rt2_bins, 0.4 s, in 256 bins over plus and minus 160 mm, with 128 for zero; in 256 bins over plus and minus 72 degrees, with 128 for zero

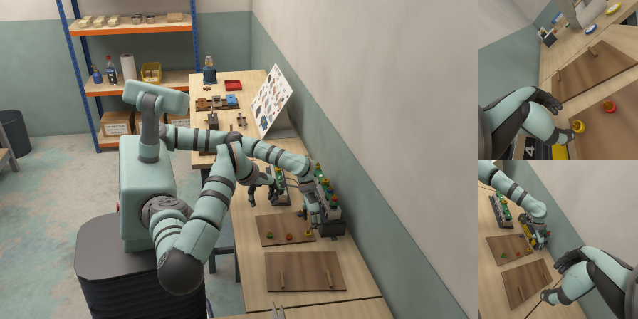R 348 -274 334, 0 0 -100, 98 17 0, 42, tips 13 12 105, 18 66 105, 3 67 105. L 576 -142 73, -1 0 -100, -11 99 0, 39, tips 12 -14 104, 17 -65 105, 3 -65 105. Base. Camera 76 -1029 1002, 22 80 -55, 96 -27 -1

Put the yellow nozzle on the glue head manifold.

0 128 128 128 128 128 128 121 128 128 128 128 128 128 128 128 128 128 128 121 128 128 128 133 128 128 128 128 128 128 128 128 128 128 128 128
